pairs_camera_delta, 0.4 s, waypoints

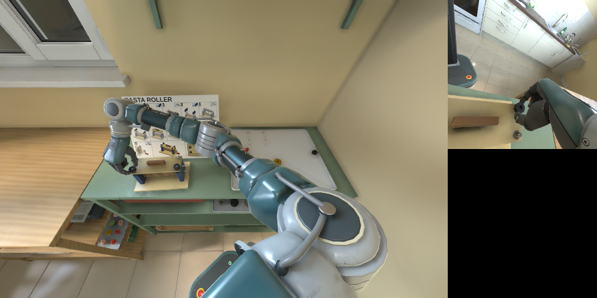R -356 72 577, 1 63 78, -35 73 -58, 10, tips 15 30 124, 15 67 125, 6 44 74, -10 40 66, -21 39 60. Base. Head -39 50. Camera 617, 0 -64 -77

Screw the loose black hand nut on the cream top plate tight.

position x=+2 y=+2 z=+1 rotation rx=+0.6 ry=+32.2 rz=+39.2 grip=-10 thumb thumb_x=+1 thumb_y=+13 thumb_z=-4 index index_x=+2 index_y=-15 index_z=-4 middle middle_x=+0 middle_y=+0 middle_z=-5 ring ring_x=+0 ring_y=+0 ring_z=-5 little little_x=+2 little_y=+0 little_z=-5 | base forward=+0 left=+0 turn_left=+0.0
